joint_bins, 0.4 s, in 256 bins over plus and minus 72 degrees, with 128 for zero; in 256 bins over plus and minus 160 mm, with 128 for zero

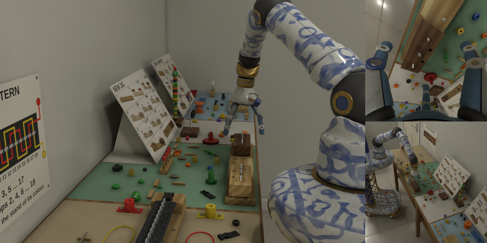R joints 52 53 -27 76 34 57 -88, 303 -522 103, 11 0 -99, 99 0 11, 142, tips 0 -81 147, 71 41 147, -70 41 147. Torso joints 566. Base. Camera 294 818 503, 15 -95 -27, -99 -15 -1

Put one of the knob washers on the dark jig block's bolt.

123 127 126 129 126 128 134 204 128 137 128 117 122 128 140 122 128 128 128 128 128
